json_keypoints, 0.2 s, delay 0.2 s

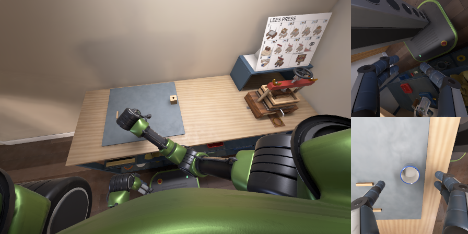R 438 156 899, 0 0 -100, -100 -8 0, 105, tips 0 -62 146, 12 61 147, -12 61 147. L 110 155 757, -32 -47 -82, 60 57 -56, 44, tips 0 31 146, 12 -30 147, -12 -30 147. Base. Head -9 60. Camera 97 -8 1566, 49 -7 -87, -15 -99 0
{"right": {"points": [437.6, 156.6, 1018.8, 500.1, 160.8, 898.9, 375.4, 151.3, 898.7], "thumb": [0.0, -61.7, 145.5], "index": [11.5, 60.6, 147.0], "middle": [-11.5, 60.5, 146.9]}, "left": {"points": [147.8, 211.6, 856.0, 128.6, 173.0, 739.5, 90.4, 136.7, 775.2], "thumb": [0.0, 31.1, 145.8], "index": [11.5, -29.7, 146.6], "middle": [-11.5, -29.6, 146.5]}, "base": [0.0, 0.0, 0.000], "head": [-0.149, 1.049]}

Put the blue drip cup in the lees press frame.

{"right": {"points": [436.5, 156.7, 1009.8, 488.3, 160.1, 889.8, 385.1, 152.2, 889.7], "thumb": [0.0, -51.6, 145.6], "index": [11.5, 52.3, 147.0], "middle": [-11.5, 52.2, 146.9]}, "left": {"points": [147.8, 211.4, 856.0, 128.6, 173.0, 739.6, 90.4, 136.7, 775.2], "thumb": [0.0, 30.6, 145.9], "index": [11.5, -30.1, 146.5], "middle": [-11.5, -29.7, 146.5]}, "base": [0.0, -0.1, 0.000]}
